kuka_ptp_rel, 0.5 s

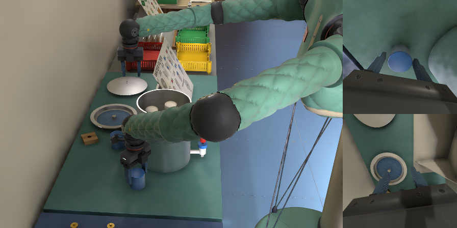R joints 64 45 -67 92 -108 93 128, 842 -287 201, 0 0 -100, -100 -8 0, 57. L joints 87 43 -119 98 82 -59 -157, 754 240 49, 0 0 -100, -58 -81 0, 72. Torso joints 732. Base. Camera 550 1469 1058, 5 -85 -52, -100 -6 0

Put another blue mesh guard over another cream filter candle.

L: PTP_REL {A1 -0.06, A2 -0.04, A3 0.09, A4 -0.12, A5 0.25, A6 -0.10, A7 -0.25}
L: GRIP(46.9)
